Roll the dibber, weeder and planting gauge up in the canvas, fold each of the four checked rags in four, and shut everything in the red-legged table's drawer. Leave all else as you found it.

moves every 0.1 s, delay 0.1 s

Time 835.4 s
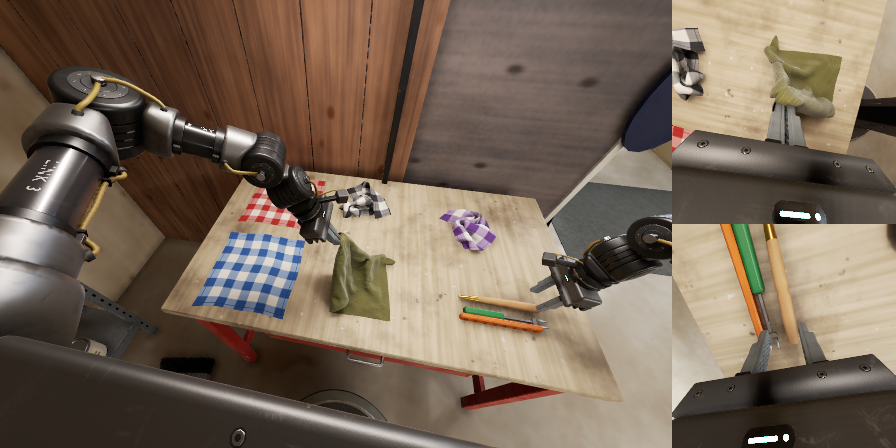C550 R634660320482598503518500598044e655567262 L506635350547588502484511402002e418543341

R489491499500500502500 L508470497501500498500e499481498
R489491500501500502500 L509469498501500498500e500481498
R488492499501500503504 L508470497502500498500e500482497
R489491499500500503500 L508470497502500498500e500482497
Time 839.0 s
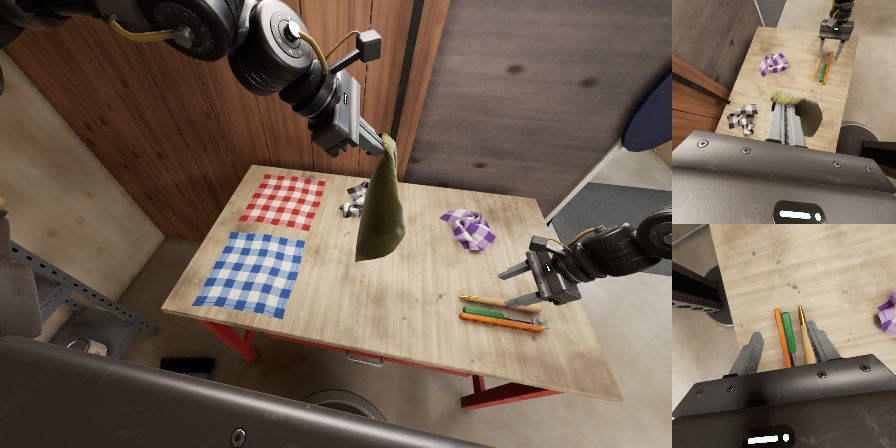C550 R604642317458591507518500598060e657565258 L522563345568571520495531405002e413506328

hold
hold
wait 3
L500500500501501501500
L500500500503502502500
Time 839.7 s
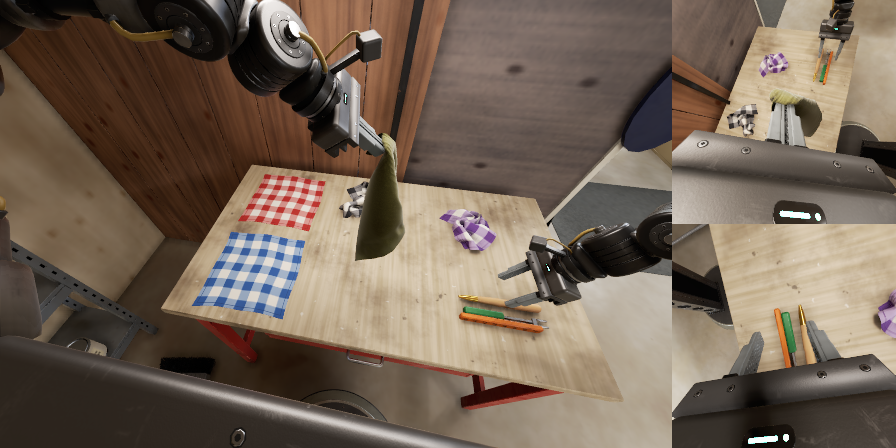C550 R604642317458591507518500598060e657565258 L522563345568571520495531405002e414506328

L499501500505505505500
L499501500507507507500
L499501500508509508500
L499501499509510509500
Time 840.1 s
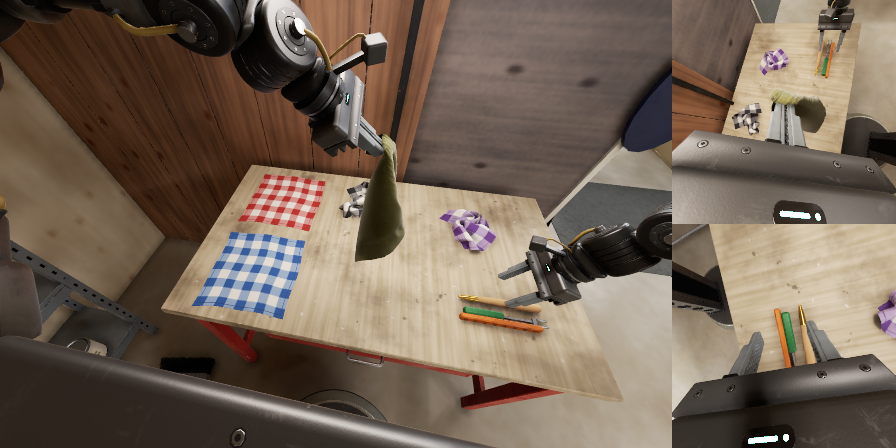C550 R604642317458591507518500598060e657565258 L522564345564574520485538409002e416503327

L498502500509511510500
L498502500509512510500
L499502500509512510500
L499502500509512510500
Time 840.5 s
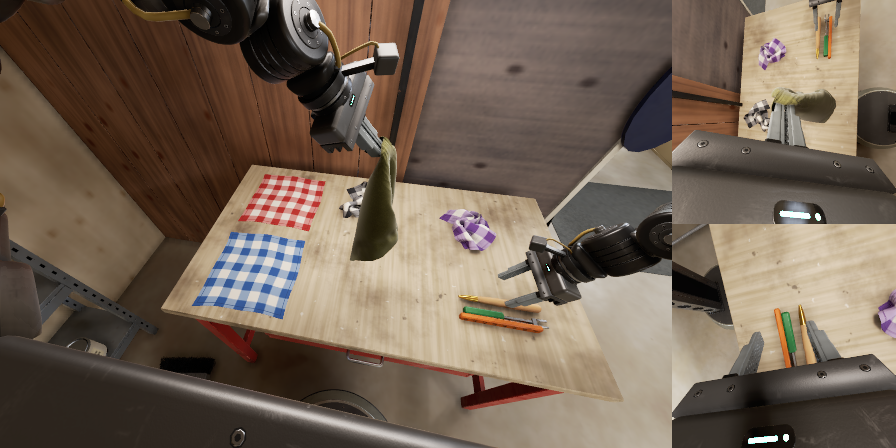C550 R604642317458591507518500598060e656565258 L522564345557580520465545418002e421499326

L499502500509513510500
L498501500508513510500e514487493
L498502500507513510500
L499501500507513510500
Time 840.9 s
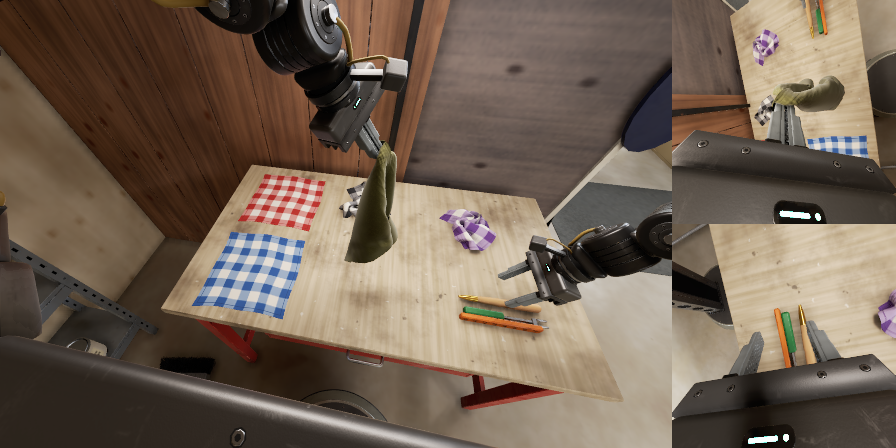C550 R604642317458591507518500598060e656565258 L521565345548585520444548432002e427494323

L499502500507513510500
L498502500507513510500
L498502500507513510500
L499502500506514510500
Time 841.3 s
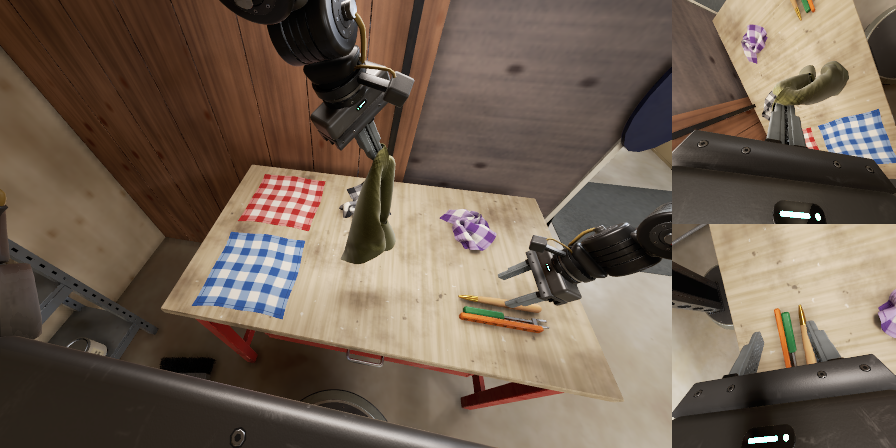C550 R604642317458591507518500598060e656565258 L520566345540589521426544449002e433490321

L499502500505514510500
L499501500505514509500
L499500500506515507500
L499500500506516506500e507493494
